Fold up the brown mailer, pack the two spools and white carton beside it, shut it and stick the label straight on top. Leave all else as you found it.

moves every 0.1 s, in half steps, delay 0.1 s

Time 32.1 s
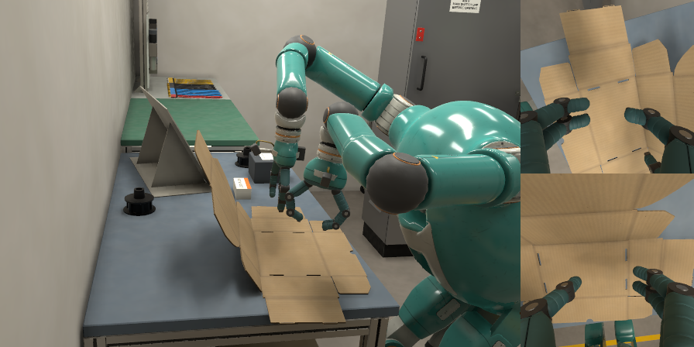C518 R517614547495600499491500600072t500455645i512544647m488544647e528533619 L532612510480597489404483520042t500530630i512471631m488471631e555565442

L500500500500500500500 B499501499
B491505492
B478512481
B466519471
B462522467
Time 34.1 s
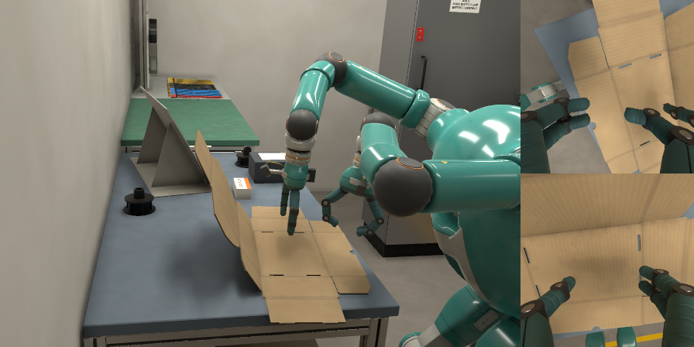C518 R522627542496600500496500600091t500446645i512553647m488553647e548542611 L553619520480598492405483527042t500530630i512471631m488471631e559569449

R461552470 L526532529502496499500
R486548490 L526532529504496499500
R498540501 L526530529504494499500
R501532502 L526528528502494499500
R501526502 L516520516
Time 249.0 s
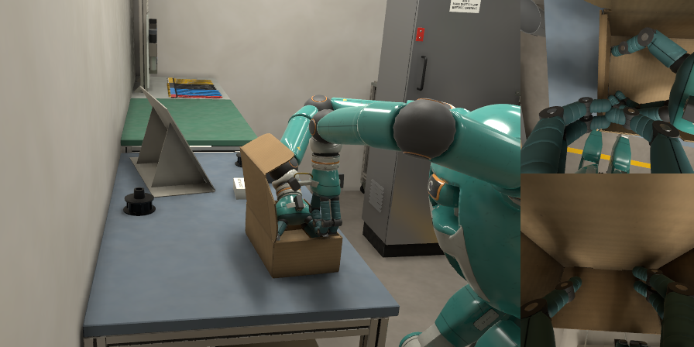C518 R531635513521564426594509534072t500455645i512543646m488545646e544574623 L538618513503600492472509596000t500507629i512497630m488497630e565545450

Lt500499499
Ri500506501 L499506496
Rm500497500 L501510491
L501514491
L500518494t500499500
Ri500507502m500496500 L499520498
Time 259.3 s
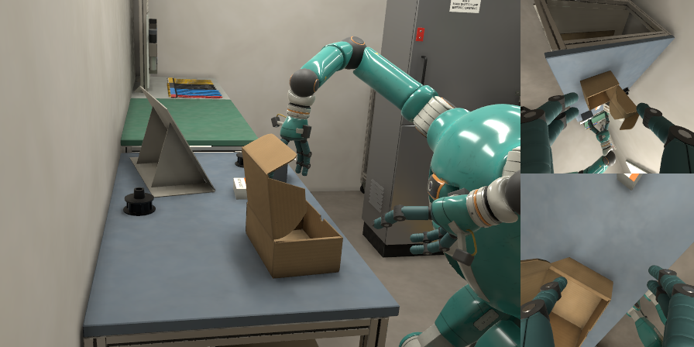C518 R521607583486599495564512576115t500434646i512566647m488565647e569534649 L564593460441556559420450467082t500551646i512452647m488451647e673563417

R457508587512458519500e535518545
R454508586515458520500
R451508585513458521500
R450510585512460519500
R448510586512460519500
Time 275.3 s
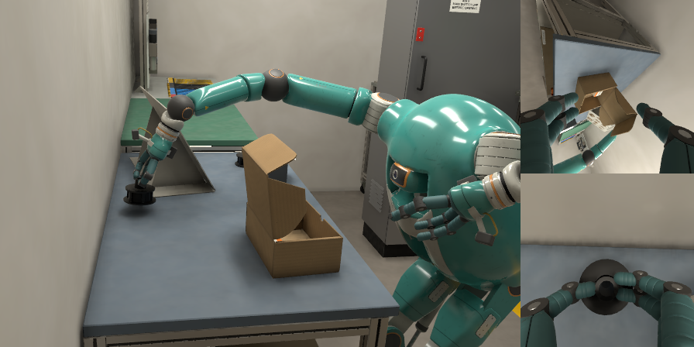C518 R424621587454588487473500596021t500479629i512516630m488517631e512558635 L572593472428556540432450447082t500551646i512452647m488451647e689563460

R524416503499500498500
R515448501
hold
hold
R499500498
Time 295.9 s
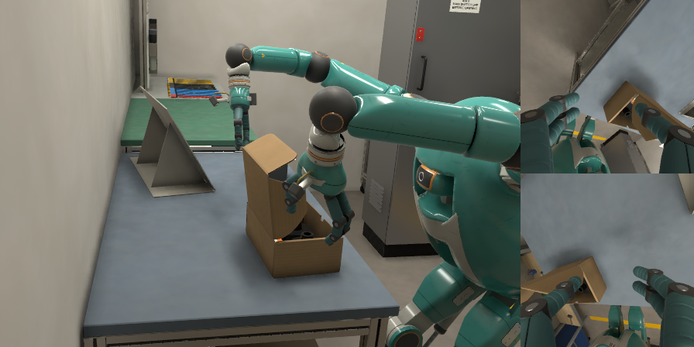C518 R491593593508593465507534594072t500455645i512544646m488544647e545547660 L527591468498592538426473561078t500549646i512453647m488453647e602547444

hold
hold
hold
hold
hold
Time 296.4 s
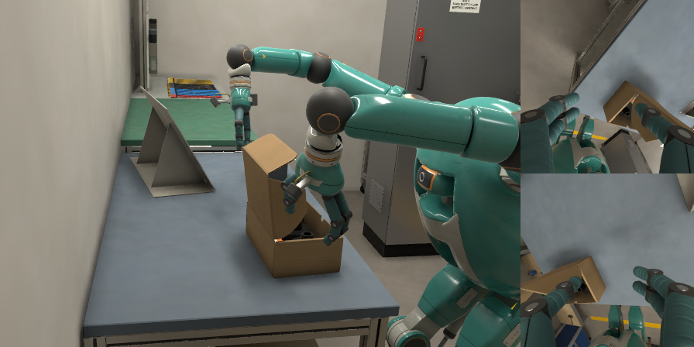C518 R491593594508593465508534594072t500455645i512544646m488544647e546547660 L526591468498592538426473562078t500549646i512453647m488453647e601547444

hold
R475496468 L462498512t500499500i500501500m500501500
R454492435 L427496528499502503500
R456496415 L420498546499504503500
R474496412 L434498563499504503500
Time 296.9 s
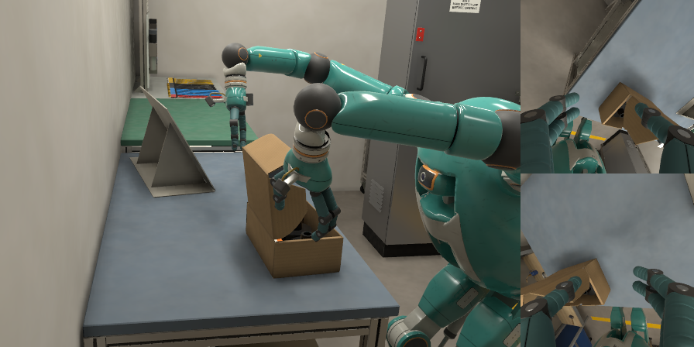C518 R487592587508593465508534594072t500455645i512544646m488544647e542547652 L519590471498592538427472562078t500548646i512453647m488453647e594547450

R501494410501500502500 L456496579497502503500
R519496410 L474496588497502505500
R528500409e495490451 L483498591
R528500416e498488454 L486498586499502503500
R519500448 L492498553
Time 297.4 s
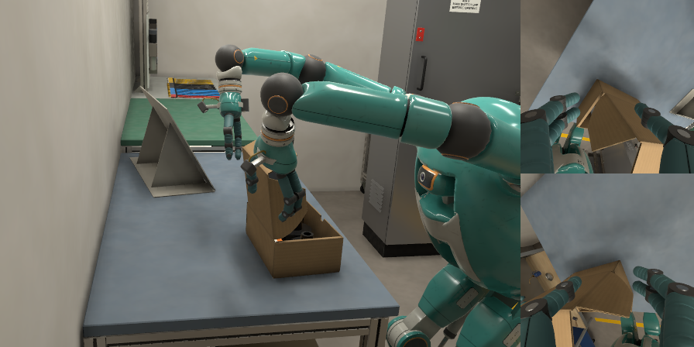C518 R487592562508593465508534594072t500455645i512544646m488544647e537546633 L507590493497593537429472565077t500548646i512454647m488453647e583547461

L497500518
hold
hold
hold
hold
hold
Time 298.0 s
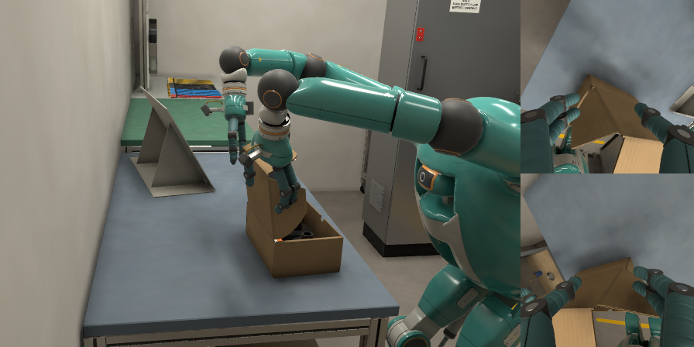C518 R489592556508593465508534594072t500455645i512544646m488544647e537546630 L506590500496593536430472565077t500548646i512454647m488453647e581546464

R498500501
hold
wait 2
R511496501503510491500t500498500i500502500m500502500 L509496508504492494500t500501500i500499500m500499500
R521492500506520479500t500497500i500503500m500503500 L516492516509484489500t500500499i500501500m500501500
R524490497505524475500 L517492520511482488500t500499500i500501500
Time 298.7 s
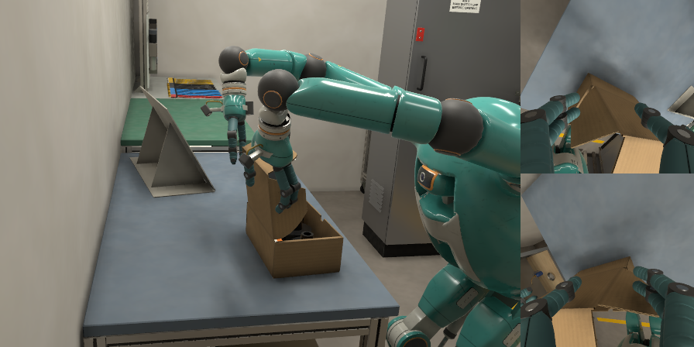C518 R490592556510594466512533594073t500454645i512544646m488544647e537545629 L507589500497593537428472563077t500548646i512454647m488453647e581546463

R523494495503526476500t500499500i500501500m500501500 L517494522512482490500t500497500i500502500m500502500e513490489
R523496495499526477500 L515496520513482494500t500495500i500504500m500504500e518490484
R525496492493526479500t500503499i500497499m500497499 L511498515511482496500t500497499i500503498m500503498e519500479
R522498491488526483500t500507500i500495500m500495500 L509502514512482498500t500495500i500505500m500505500
R520502491486526488500t500515499i500489500m500488500 L508502512513482500500t500487499i500511498m500511499
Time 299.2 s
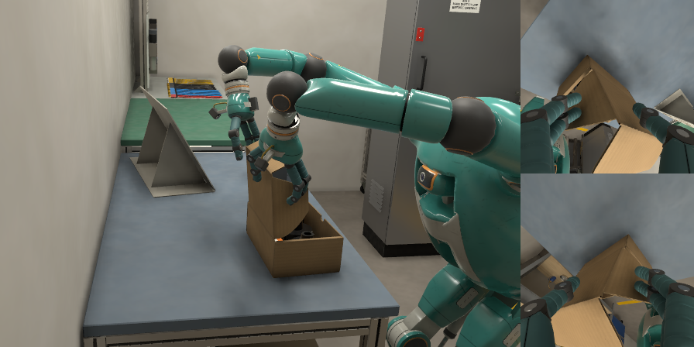C518 R497590554522590462540527587076t500453645i512546646m488547647e537545630 L511588505497588547416472547071t500544645i512457646m488456646e585545459

R518504492484526490500t500523497i500483499m500482499 L508502512513482502500t500489500i500509499m500509500
R520506491483522493500t500516498i500488499m500486499 L511504513514484504500t500497500i500503499m500504499
R527510498480512504500t500506498i500494499m500492499 L521508514512492513500t500503500i500498499m500500499
R536516507476500516500t500497499i500501499m500498499 L533512512510502526500
R542518512475494521500t500497499i500501499m500498499 L542514514508506533500
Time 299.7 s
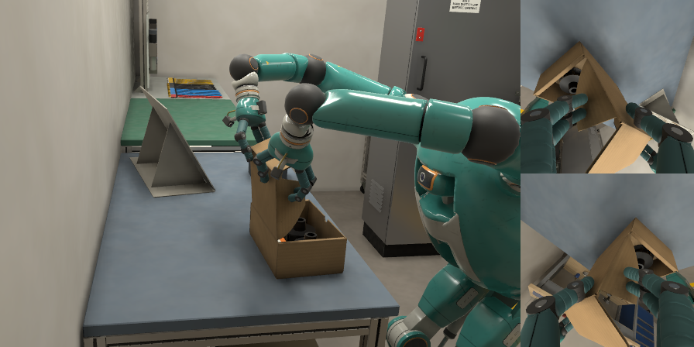C518 R502591552517582445558536573042t500473643i512531645m488534646e539547643 L514589509486582556412464531055t500536645i512464645m488463645e593547451

R543518509476494522500t500500499i500500499 L542516514508506533500
R540522508476490522500t500504498i500498498m500498498 L540518513510510530500
R537526509477484520500 L537522511509514529500
R535528510479482519500 L535526510507518529500
R535530512481480521500t500504498i500499499m500497499 L532526509505520530500
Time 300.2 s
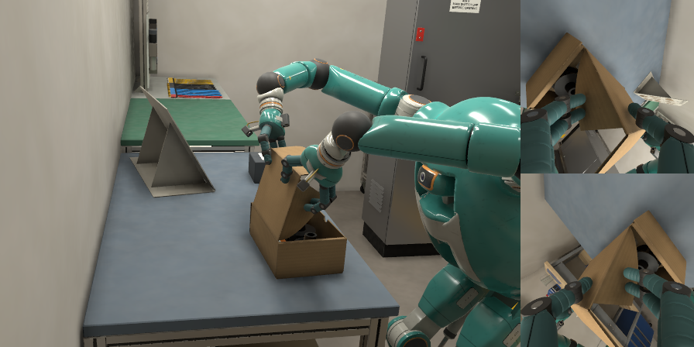C518 R513596555506570429542563565043t500471642i512530643m488532644e545553662 L525594513468570564429438533059t500538645i512463644m488461645e609551439

R531532511485476519500t500504498i500498499m500497499 L530528507503522524500
R524532509488472516500t500505498 L527530504500526521500
R520534510490472516500t500506498i500498499m500496499 L522530503500528521500
R518532509490474516500t500503498i500500499m500498499e503518510 L520528502500526519500
R513520506495482510500t500502499i500502500m500499500e502508506 L513516502499516511500
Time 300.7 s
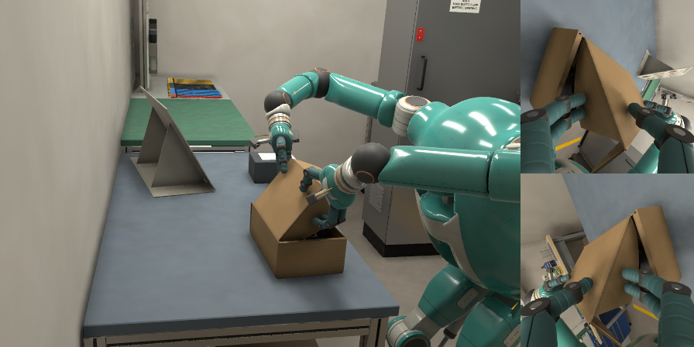C518 R521603557511560421515577562040t500472640i512528642m488531643e549561670 L532602514468561573455423545059t500538645i512463644m488461645e615559434

Rt500499500i500503500m500502500e497508499
R500504500t500496500i500506500m500505500
Rt500492501i500508501m500507500
hold
hold
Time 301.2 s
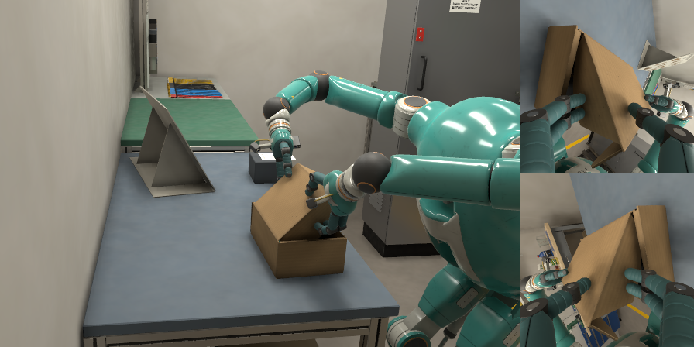C518 R522605558515559421507579561046t500469640i512531642m488534643e549562670 L534603515471559575462421548059t500538645i512463644m488461645e616560433

hold
R503484501514498510500m500499500 L503502501498502501500
R506468504525496519500t500499501m500500501
R508462506530496522500t500495503i500504502m500502502 L504500501499502503500
R508464506532496521500t500491504i500508503m500506503 L504500501499502503500
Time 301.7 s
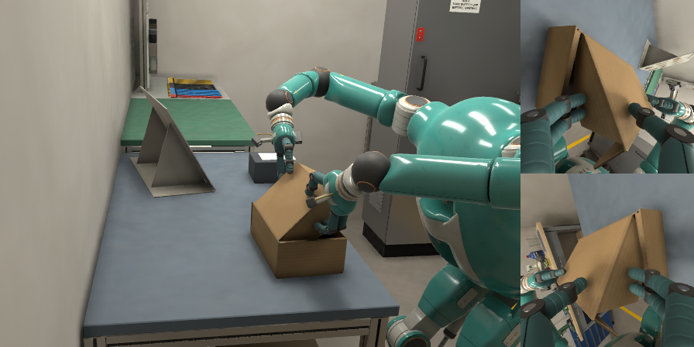C518 R523603558513565425502575566057t500464641i512537643m488538643e548558669 L534603515471560575463421549059t500539645i512463644m488461645e616560434

R510466505530496522500t500490504i500509504m500508503 L503500501499502503500
R512474505528496521500t500494502m500505502 L503500501498504501500
R520484502521496521500t500494501i500506501m500506501e502464480 L503500501498502501500
R527494498517496520500t500497500i500503500m500503500 Le501490502
R530498497515498520500t500494500i500506500m500506500
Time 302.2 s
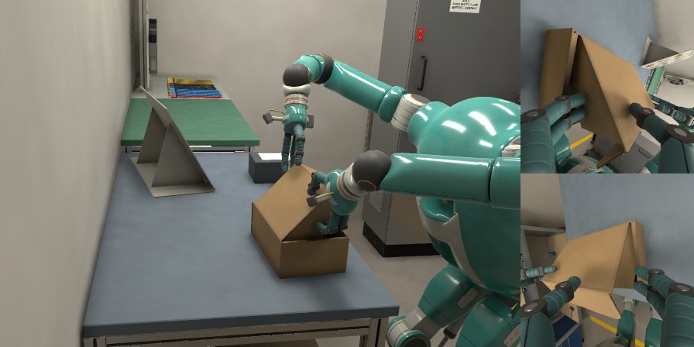C518 R526596560499585447485552584076t500453646i512547647m488546646e548547663 L535603515472560574465421551060t500539645i512463644m488461645e616560433

R530498497515498520500t500496500i500503500m500504500
R531500498515498520500t500494500i500506500m500506500
R533502498514498519500t500497500i500503500m500503500
R544518505510498512500t500496500i500504500m500504500
R551534509506498506500
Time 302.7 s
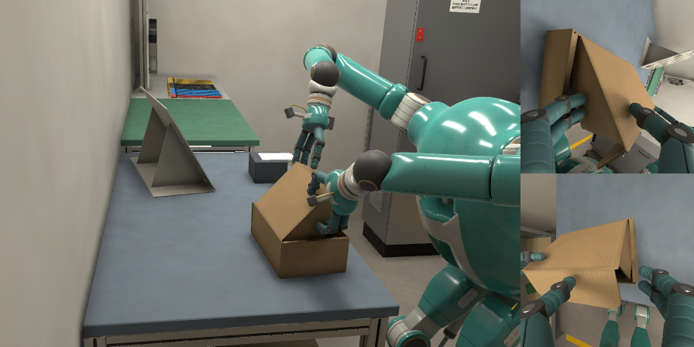C518 R534595560483590459474536590090t500446646i512553647m488553647e548540659 L535603515471560574465421550060t500539645i512463644m488461645e616559434

R532540509i500502500
R507540502
R494540500 L500502500497502499500
R491540497 L502502499493502498500
R489538497e492510494 L506502498488502495500
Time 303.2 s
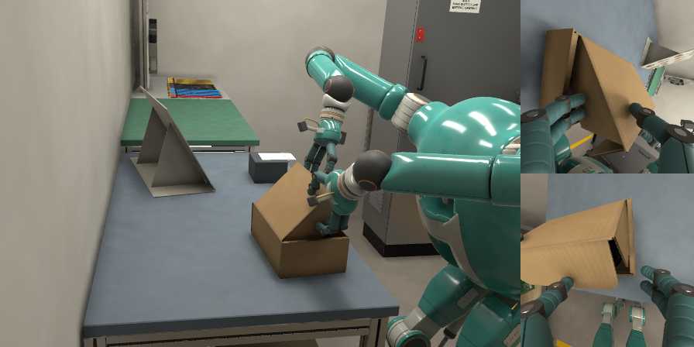C518 R541604561480590462472533590095t500443646i512555647m488555647e547543658 L535604515472561574465421551060t500539645i512463644m488461645e616559434

R489536497 L510504497483504493500
R491530499 L511506496481504493500
R493524498 L511506496483504493500
R496514499t500502500 L508504498490502495500
hold
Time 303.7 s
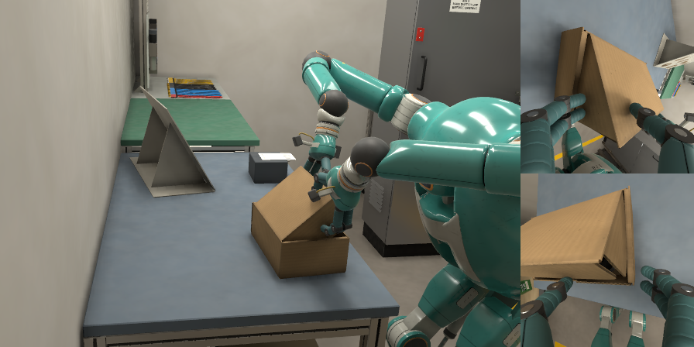C518 R538614560481590461472533590096t500442645i512555647m488555647e545546657 L538605514478572565463432563061t500540645i512463644m488461645e614556435

hold
hold
R500506500 L506502498491502499500t500498499
R503514501 L510506497486504494500t500503498i500496500m500496499
R505520503t500502500 L512508498486504494500t500503497
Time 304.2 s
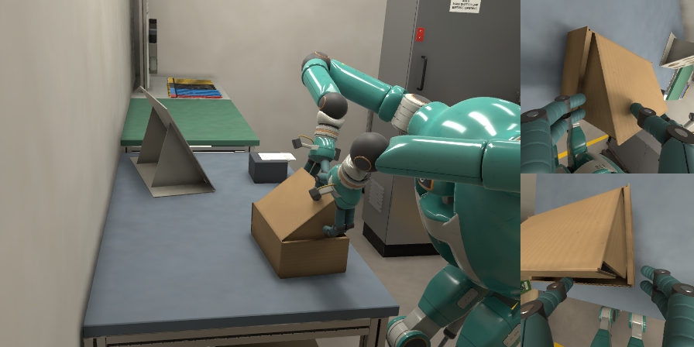C518 R538616560481590461472533590095t500443645i512555647m488555647e544546656 L539605513479576561462436567062t500541645i512463644m488462645e613555436

R507520502 L513510500488502495500i500496500m500497499
R506516500 L513514502
R506508504t500497500i500504500m500504500 L514522504497502499500
R503492524t500495501 L516532503
R500474546t500495500i500504500m500504500 L518538505t500498500
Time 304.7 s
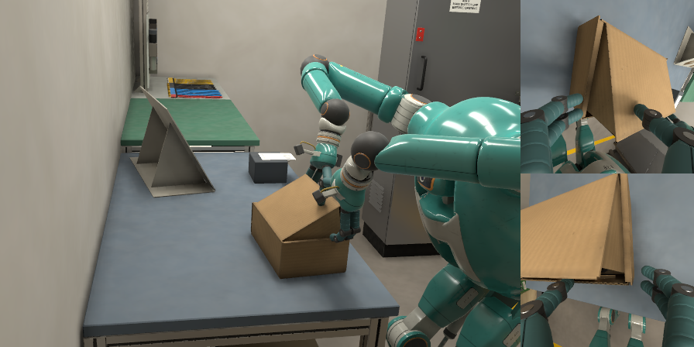C518 R540619561481590462472533590095t500444645i512556647m488556647e544548656 L542609513483581556461442572070t500546642i512459644m488458644e612554436

R499466557t500496500 L518542505t500497500
R498464559t500499500 L514542506t500496500
R476456558502498499500 L509540503
R457450556506496498500e544488545 L507534502t500496501
R449446556508496498500 L504528501t500496501
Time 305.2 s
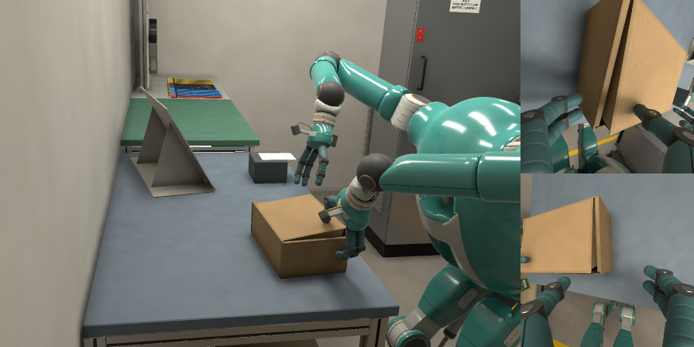C518 R536609578481591462472532591104t500439646i512559647m488559647e555547672 L546621514483581556461442572069t500545642i512458644m488458644e613557435

R448446554508498499500 L502520499t500496501
R447446557508498499500 L500512500t500496500
R450450554508496499500
R470470533
R490490509
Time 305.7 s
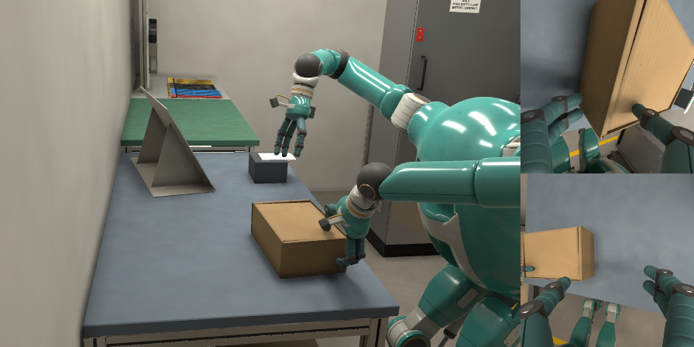C518 R523595593483593468469526592104t500439646i512559647m488559647e563545680 L546624514483581556461442572067t500543643i512458644m488458644e612559435

hold
hold
hold
hold
L501458483490494495500t500499500i500508489m500508489
L501418464478488490500i500511487m500512487e513448508
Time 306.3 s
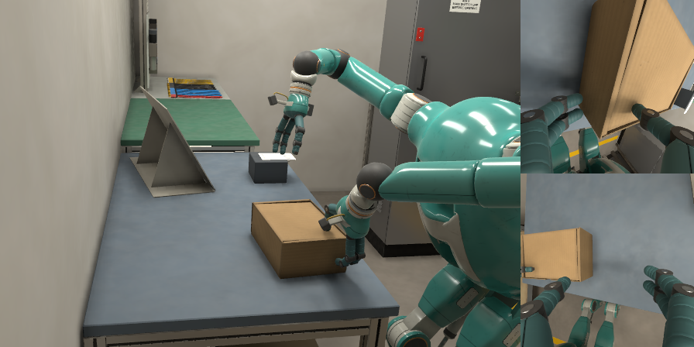C518 R522594593483593468469525592104t500439646i512559647m488559647e563545680 L546624514483581556461442572067t500543643i512458644m488458644e612559435

L498416440473486488500t500501499i500511488m500511488
L497438417475486487500t500501500i500510495m500510495
L496452403477486486500i500509498m500509498
L497458398475486487500i500513499m500512499
L497458400475486487500t500498498i500503500m500503500
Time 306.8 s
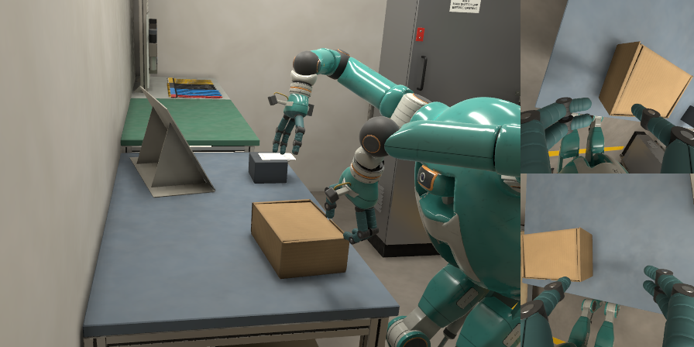C518 R522594593482593469469525592104t500439646i512559647m488559647e563546680 L546606496487593535447463576051t500542642i512474631m488474631e618549436

L496458401475486487500t500488492i500504499m500504499e504480505
L495458399473486488500t500493490i500503500m500503500e498480507
L497460398473488488500t500487489i500505500m500505500e492484509
L497460398474488485500t500490493i500505500e490486509
L495462407477488486500t500490496m500503500
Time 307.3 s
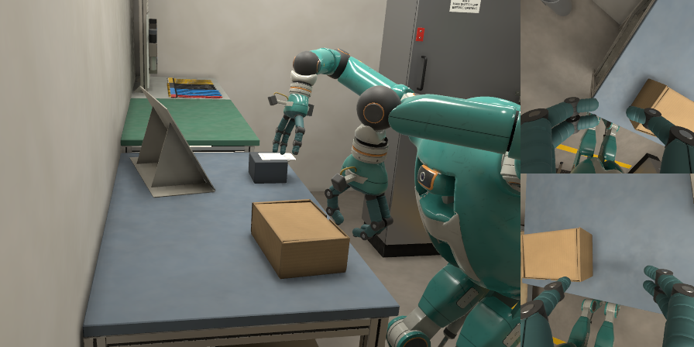C518 R522595593483593469469525592104t500439646i512559647m488559647e563545680 L545595468495599512434488574033t500532633i512482630m488482630e619545437

L496476442485492492500t500490499
Lt500496499i500503499m500503499
R500500500 Lt500491495i500508496m500509496
L500500500498500501500t500496500i500500501m500500501
Lt500499501i500500501m500500501
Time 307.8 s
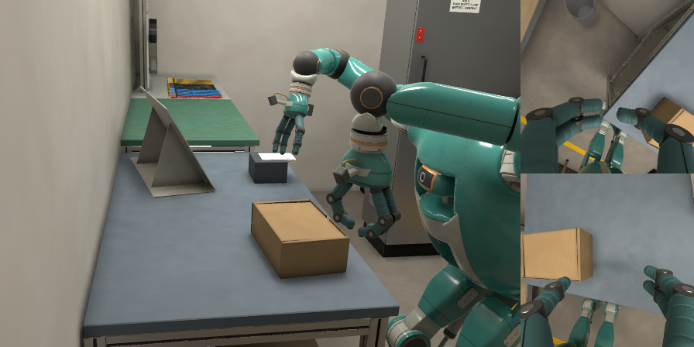C518 R522594593482593469469525592104t500439646i512559647m488559647e563545680 L545590454500600501430500571015t500519628i512487629m488487629e617544438

Rt500498500i500502500m500502500 Lt500494499i500502499m500502499
Rt500494501i500507501m500507501 Lt500488493i500509495m500509495
Rt500489500i500512500m500511500 Lt500485491i500511493m500511493
Rt500489500i500511500m500511500 Lt500488494i500508496m500508496
Rt500492499i500508499m500508499 Lt500494498
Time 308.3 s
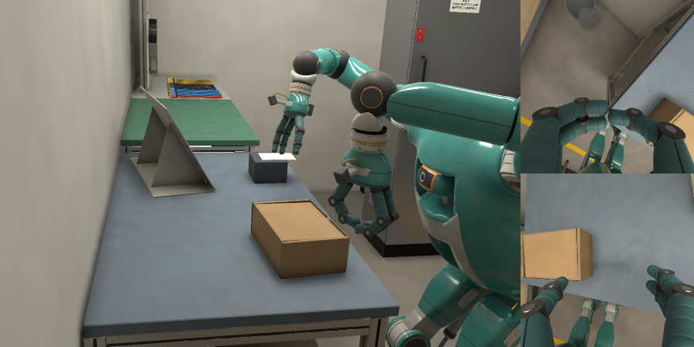C518 R522594593482593469469525592116t500433646i512566647m488566647e563545680 L545590454500600500430500571000t500507623i512495626m488494626e617543438

Lt500496499i500502500m500502500
hold
Li500502499
Lt500508506i500493505m500493505
Lt500512506i500489505m500489505 B499499494
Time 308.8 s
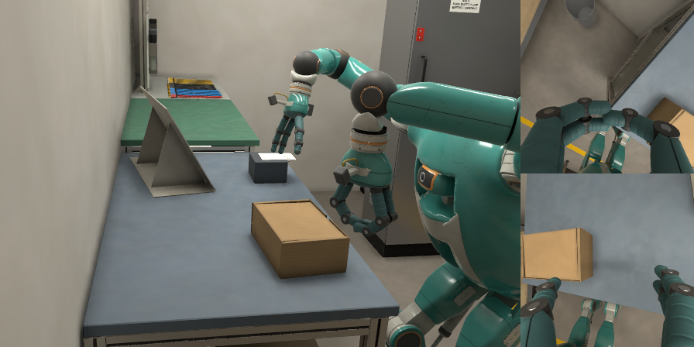C518 R522594593482593469469525592126t500425645i512574647m488574646e563545680 L545590454500600500430500571000t500504623i512496626m488496626e617543438

Lm500490504 B496497482
B492495467
L501498504 B489493453
B486491442
B485490435
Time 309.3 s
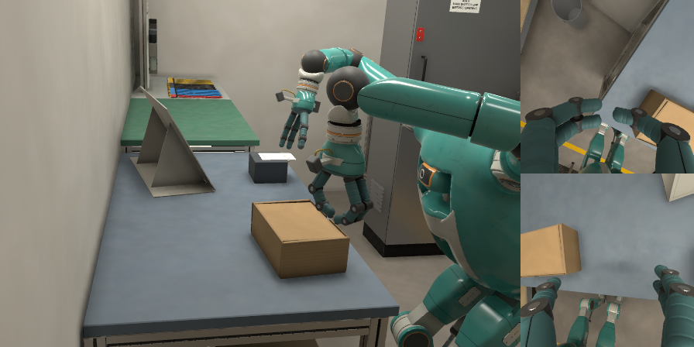C518 R527594607480593470478525594126t500425645i512574647m488574646e576545690 L537590467500600500436500577012t500515629i512486630m488486630e607543444

B484490431
B483490429
B483490432
B485491438
B488492447
